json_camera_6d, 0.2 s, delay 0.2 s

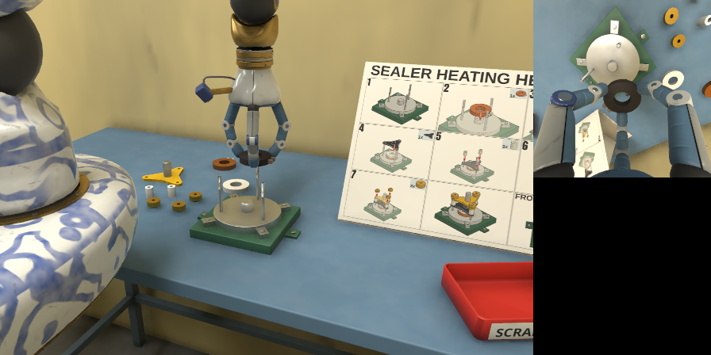R -20 -43 804, -1 92 39, 4 -39 92, 49, tips 0 -31 146, 28 16 146, -29 17 146. Base. Camera 404, 0 -92 -39
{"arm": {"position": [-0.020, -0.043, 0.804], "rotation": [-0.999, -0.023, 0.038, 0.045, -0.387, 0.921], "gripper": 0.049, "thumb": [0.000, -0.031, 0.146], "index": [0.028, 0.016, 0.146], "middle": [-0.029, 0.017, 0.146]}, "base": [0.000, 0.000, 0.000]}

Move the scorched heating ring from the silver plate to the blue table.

{"arm": {"position": [0.020, -0.047, 0.899], "rotation": [-0.999, -0.022, 0.040, 0.045, -0.389, 0.920], "gripper": 0.034, "thumb": [0.000, -0.022, 0.144], "index": [0.018, 0.008, 0.142], "middle": [-0.019, 0.011, 0.143]}, "base": [0.000, 0.000, 0.000]}
